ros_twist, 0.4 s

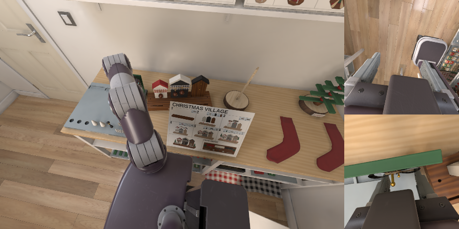R 316 -677 98, 1 -42 -91, -100 -1 0, 57. L 301 453 209, 0 0 -100, 0 -100 0, 94. Base. Head -80 59. Camera -46 -69 833, 9 -51 -86, -98 -17 0

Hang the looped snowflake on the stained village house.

right_twist: {linear: {x: -0.053, y: 0.067, z: 0.077}, angular: {x: 0.06, y: 0.00, z: 0.01}}
right_gripper: {position: 0.054}
left_twist: {linear: {x: 0.000, y: 0.000, z: 0.000}, angular: {x: 0.00, y: 0.00, z: 0.00}}
left_gripper: {position: 0.094}
cmd_vel: {linear: {x: 0.000, y: 0.000}, angular: {z: 0.000}}
head: {pan: 0.00, tilt: 0.00}
